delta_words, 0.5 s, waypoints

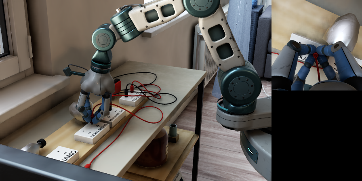R -135 508 1048, -18 98 2, 73 12 68, 9, tips 0 -15 155, 12 0 155, 0 13 155, -15 0 155. Base. Camera 576, 0 37 93, 100 0 0

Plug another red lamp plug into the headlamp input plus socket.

R left 1 up 2 away 1 tipnear 1 tipright 1 close 4t500502499i495500497m500496497r506500497 B500500500
